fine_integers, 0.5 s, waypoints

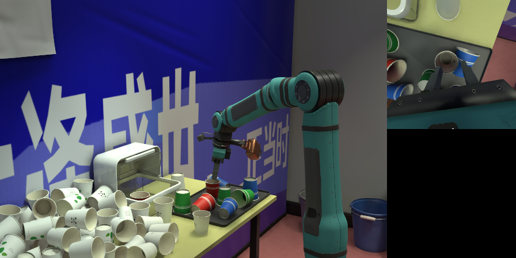R 570 -366 819, 20 -5 -98, 30 -95 11, 45. Camera -174 1451 1462, 41 -88 -23, -91 -42 0
56969,-36642,81915,30044,4866,2897,4550

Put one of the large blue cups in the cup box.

57550,-35629,81880,25803,17648,537,4549
